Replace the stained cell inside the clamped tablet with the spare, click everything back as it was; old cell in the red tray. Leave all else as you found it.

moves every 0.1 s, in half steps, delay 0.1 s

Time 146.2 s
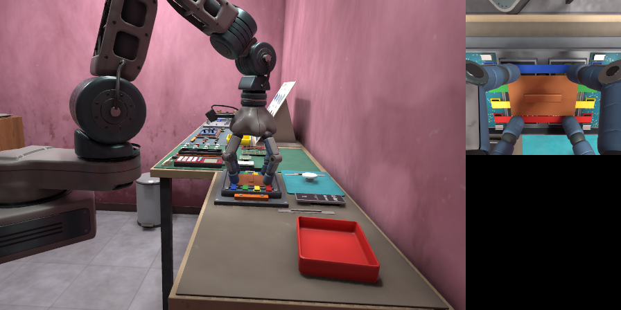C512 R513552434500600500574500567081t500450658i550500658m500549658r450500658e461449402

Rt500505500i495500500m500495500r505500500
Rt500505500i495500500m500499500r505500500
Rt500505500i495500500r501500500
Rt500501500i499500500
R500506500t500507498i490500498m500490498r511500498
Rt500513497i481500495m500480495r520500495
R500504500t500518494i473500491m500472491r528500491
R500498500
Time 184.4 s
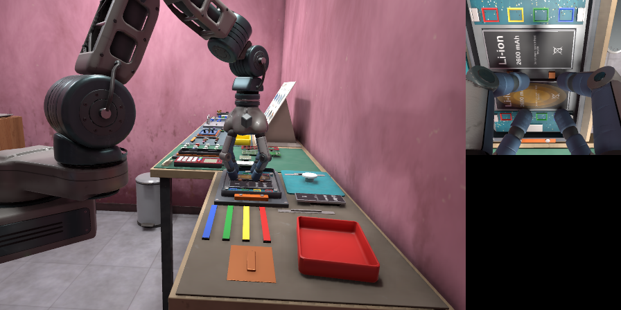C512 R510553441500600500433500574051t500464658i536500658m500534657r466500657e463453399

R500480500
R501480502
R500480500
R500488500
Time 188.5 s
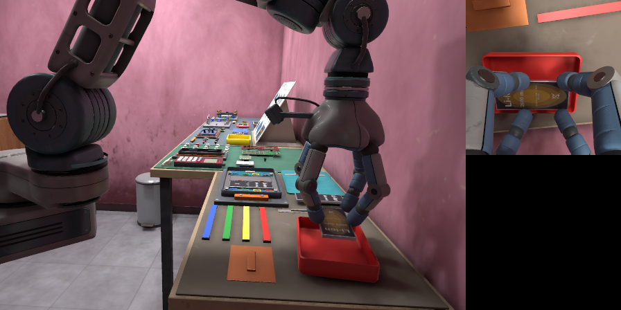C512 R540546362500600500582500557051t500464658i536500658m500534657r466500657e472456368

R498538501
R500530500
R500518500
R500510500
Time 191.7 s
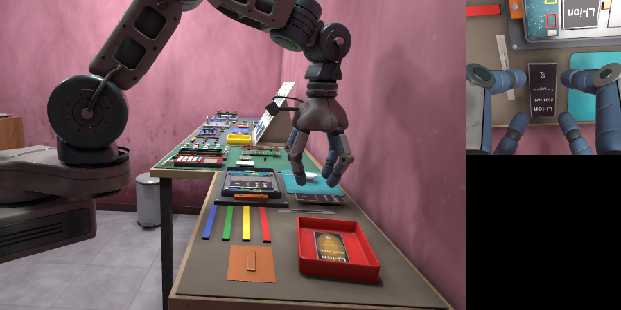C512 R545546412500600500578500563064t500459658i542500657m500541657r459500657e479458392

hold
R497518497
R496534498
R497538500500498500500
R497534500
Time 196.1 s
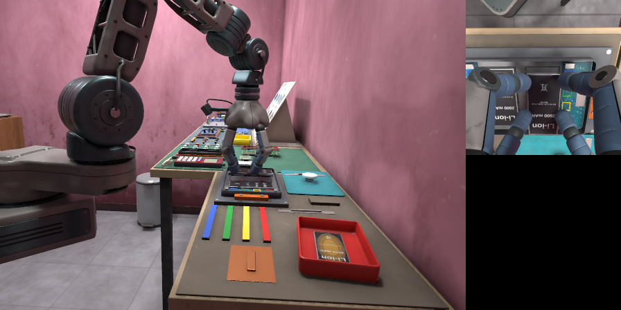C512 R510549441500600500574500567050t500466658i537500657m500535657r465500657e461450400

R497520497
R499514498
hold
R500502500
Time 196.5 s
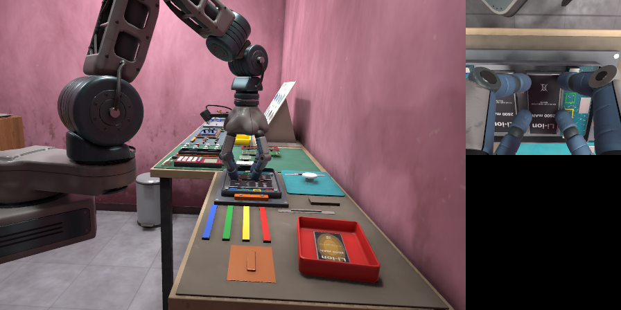C512 R509553441500600500573500568050t500466658i537500657m500535657r465500657e462451401

hold
Ri493500498
Rt500502499i496500499m500496499r503500499
Rt500496500i502500500m500502500r497500500
Rt500492500i505500500m500507500r493500500
Rt500491500i506500500m500508500r492500500
Ri507500501m500508500r495500500
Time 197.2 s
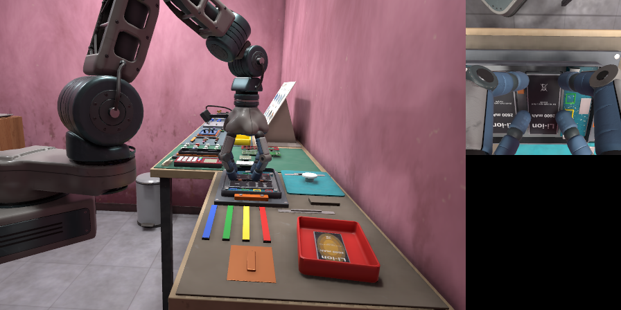C512 R509553441500600500573499568058t500461658i538500657m500538657r461500657e462451401

Rt500498500i506500501m500506500
hold
Ri505500501m500500501
Ri506500501m500498500
hold
Rt500499500i506500501m500498500
hold
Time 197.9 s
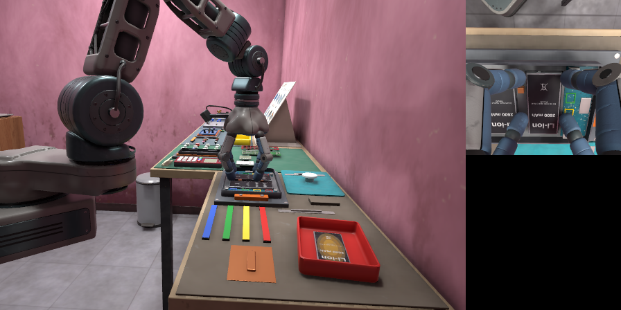C512 R510553441500600500573499568066t500458657i541500657m500543657r458500657e462451401

hold
R498492501i507500501
R501484502
R514488501
R527496501i499500500
R521500500i496500500
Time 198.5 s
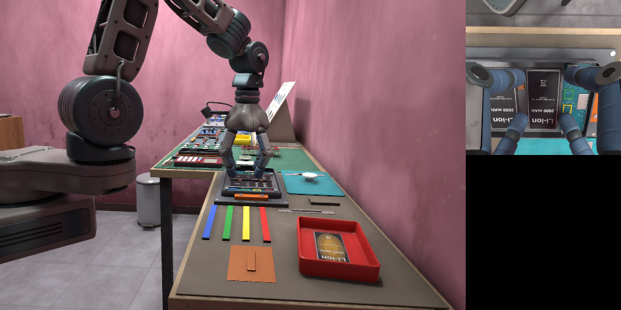C512 R511551441501600500573499568066t500457657i547500658m500542658r458500657e462451401

R508500501
Ri497500500
Rt500506500i493500500m500494500r506500500
Rt500512500i487500500m500488500r512500500
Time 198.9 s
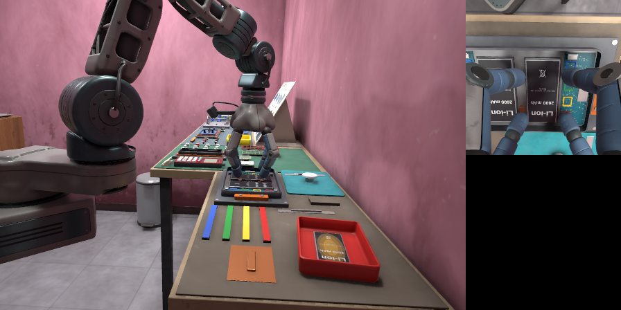C512 R513551441500600500573500568066t500457657i544500658m500542658r458500657e463451402

Rt500512500i487500500m500488500r512500500
Rt500502499i496500498m500497499r503500499
Rt500504499i492500498m500493498r507500498
Rt500502500i497500500m500498500r502500500
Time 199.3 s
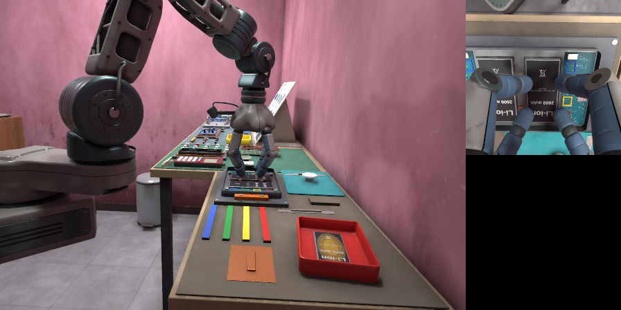C512 R513551441500600500573500568044t500468657i532500658m500532657r468500657e463451402

Rt500505499i493500498m500493498r506500498
Rr504500499
Rt500500501i499500500m500500501r500500501
Rt500502500i497500500m500498500r502500500
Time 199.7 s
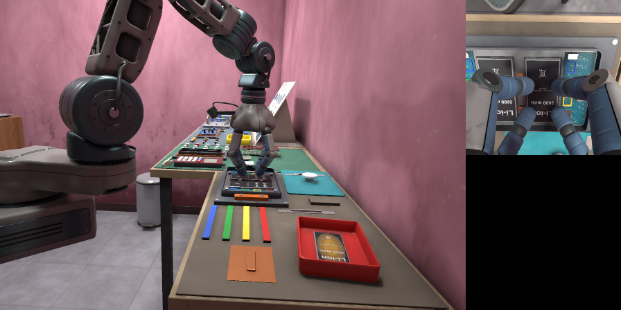C512 R513551441500600500573500568037t500471656i527500656m500527656r472500656e463451402

Rt500500501i502500502m500502502r499500502
Rt500502499i499500500m500498499r503500499
Rt500500501i503500501m500502501r499500501
R500506500
R500512500t500499501r498500501
R500512500
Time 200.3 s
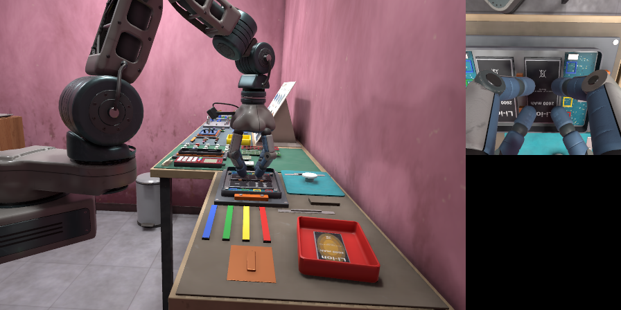C512 R513552441500600500573500568036t500472658i527500657m500527657r473500657e464451402

R500510500
hold
hold
R500486500500496500500t500496500i503500500m500504500r495500500
R500462497500494500500t500495500
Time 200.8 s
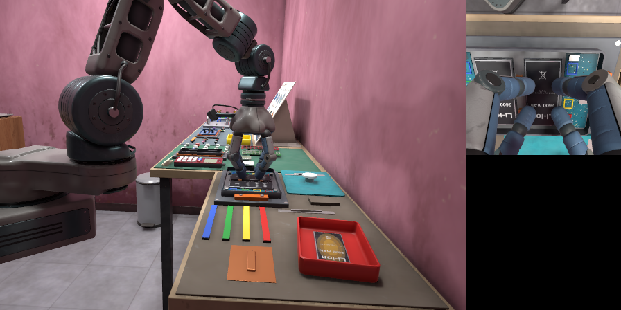C512 R513553441500600500573500568036t500472657i528500657m500528657r473500657e464452402

R501450483500486500500t500497500r497500500
R501456465500476500500t500507500i496500500m500494500r506500500
R502474451501470502500t500502500i498500500m500498500r502500500
R501490446500466500500t500504498i493500498m500493498r506500498
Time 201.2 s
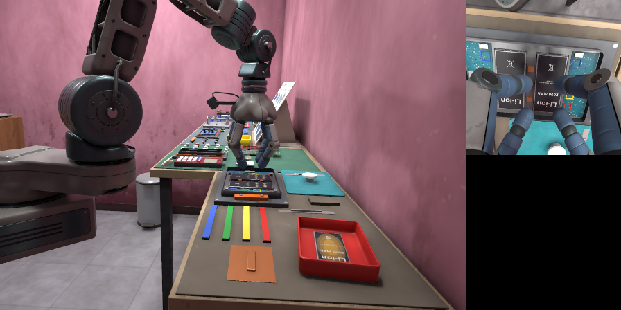C512 R514544438501600500565500576041t500470658i530500657m500530657r470500657e460450398

R501498443498464501500t500505500i496500500m500495500r505500500
R501500446498464501500t500504501m500496501r504500501
R503500445500464500500t500503501i498500501m500497501r503500501
R501500446500462500500t500503500i497500501m500497500r504500500
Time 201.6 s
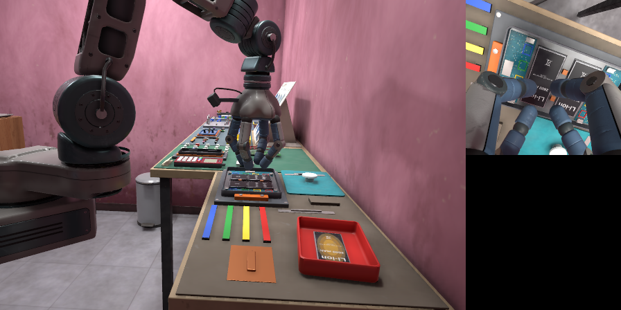C512 R514543426500600500544500590029t500476657i524500657m500524657r476500657e458449391

R500500445500462500500t500503499i498500499m500497499r503500499
R503500445500464500500t500505498i494500497m500494497r506500497
R503500445500464500500t500501499i498500499m500498499r502500499
R501500446500462500500t500503499i495500498m500495498r505500498
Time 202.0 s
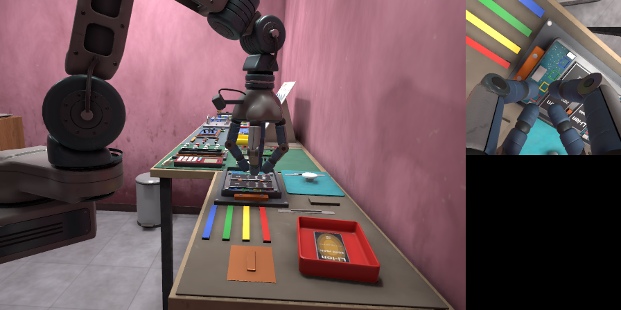C512 R514543414500600501517499599022t500480657i521500656m500520656r480500657e455449384

R501500446499462498500i497500499m500497499
R501500446499462498500
R501500446498464501500
R503500445498464501500t500498501i503500502m500503502r497500502
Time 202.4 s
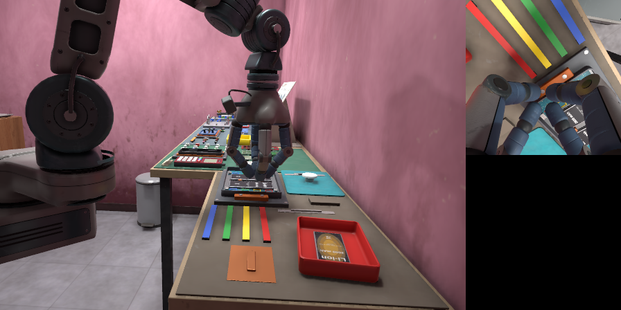C512 R515543402500600500489500599015t500482656i517500655m500516655r484500655e453448379

R503500445500462500500t500501500i499500500m500499500r501500500
R501500446500462500500t500501500
R501500446499464498500t500498501i502500502m500503502r496500502
R503500445499464498500m500504502
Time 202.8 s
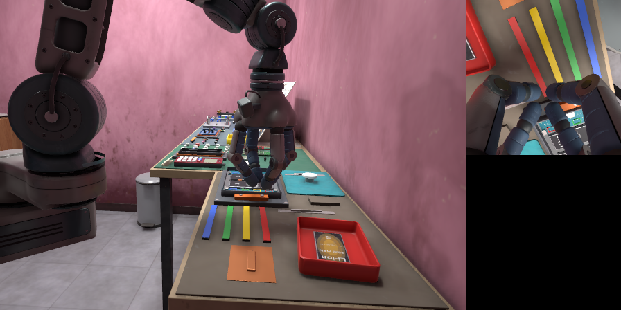C512 R515543392500600500465499594016t500482656i518500655m500517656r484500655e452449374

R501502443500464500500i503500502r496500502
R501506446500466500500
R500516460500474500500
R500526476500482500500
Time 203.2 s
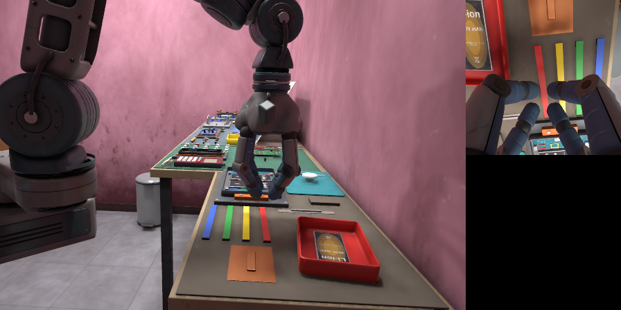C512 R516544378500600500439500579021t500480657i520500657m500520657r480500657e451449369

R502520490499490498500
hold
hold
hold
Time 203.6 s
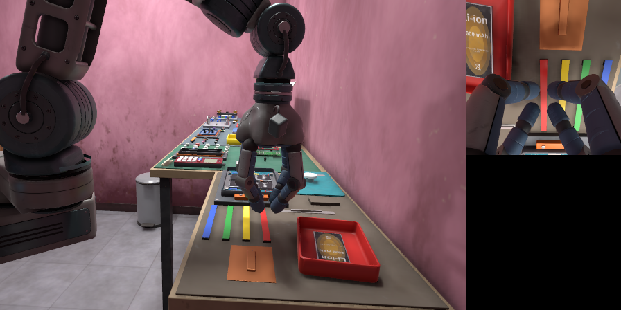C512 R516547375500600500432500573021t500480657i520500657m500520657r480500657e452449368

R498520501
R498538501
R498544501
R498538501
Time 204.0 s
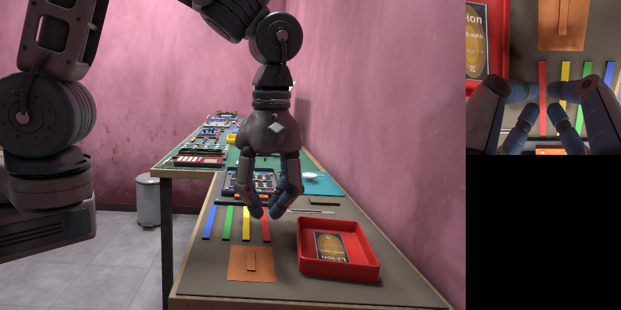C512 R516551375500600500432500574021t500480657i520500657m500520657r480500657e453450368

R500524500500500500500
R500512500
R500504500
hold
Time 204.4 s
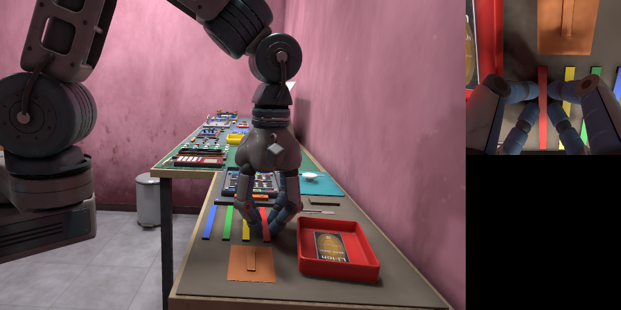C512 R516557375500600500432500574021t500480657i520500657m500520657r480500657e457451369

hold
Rt500504500i495500500m500496500r505500500
hold
Rt500504500i495500500m500495500r505500500
Rt500504500i495500500m500495500r505500500
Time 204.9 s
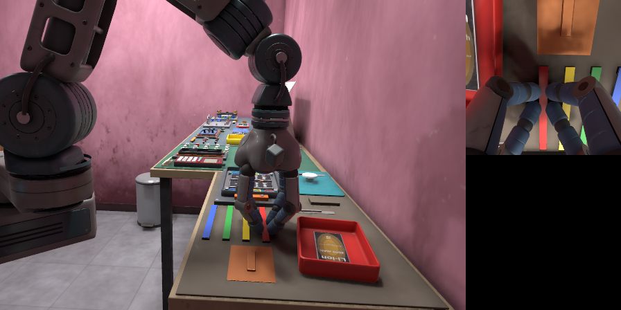C512 R516557375500600500432500574015t500483657i516500658m500517657r484500658e457451369

Rt500504500i495500500m500495500r505500500
Rt500505500i494500500m500495500r506500500
Rt500505500i493500499m500494500r507500499
Rt500505500i492500499m500494500r508500499
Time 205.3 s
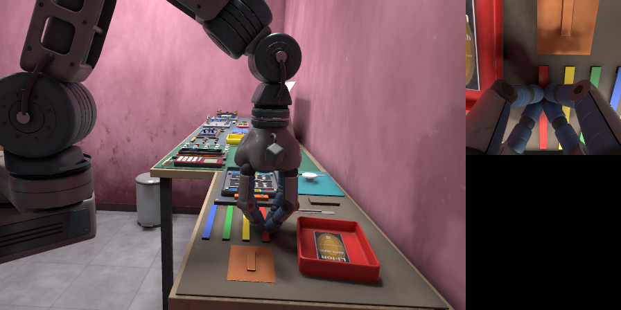C512 R516557375500600500432500574006t500488658i514500659m500513658r486500659e456451369

Rt500506499m500493499
Rt500503498i493500496m500495497r507500496
Rt500506496i488500493m500490494r511500493
Rr512500493
hold
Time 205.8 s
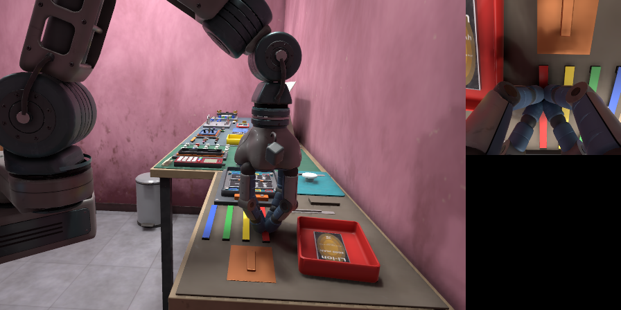C512 R516557375500600500432500574003t500489658i511500659m500511658r489500659e456451369

hold
R500480500e488500492
R500454503
R502436514
R506436534
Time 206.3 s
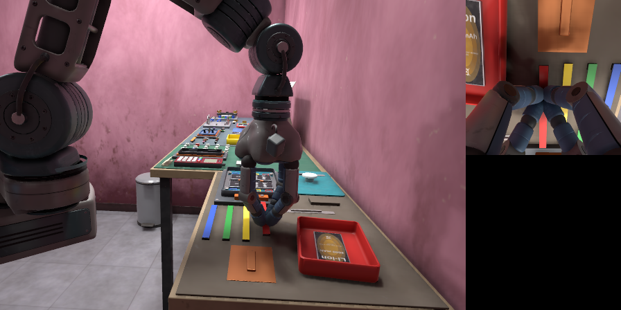C512 R516552375500600500432500574003t500489658i511500659m500511658r489500658e454451368

R511460565
R512484590
R515498606
R516500610
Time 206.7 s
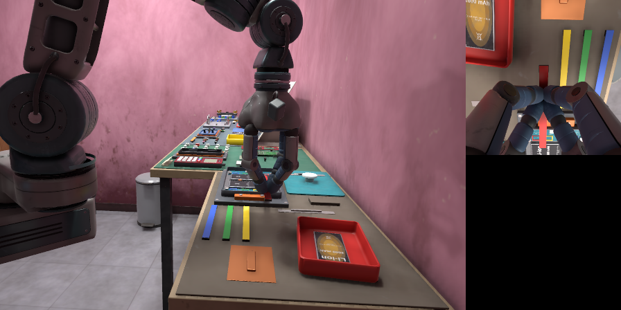C512 R517543388500600500432500574003t500489658i511500659m500511658r489500658e453449372

R514502612
R514502612500502500500
R514504605
R513510592
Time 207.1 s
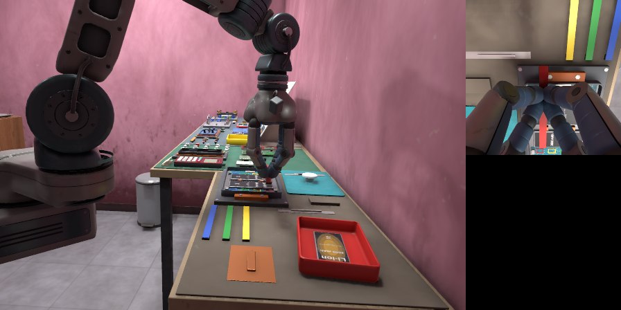C512 R521543412500600499433500574003t500489658i511500659m500511658r489500658e460451384

R510526560
R505540530
R501528507
R500510500
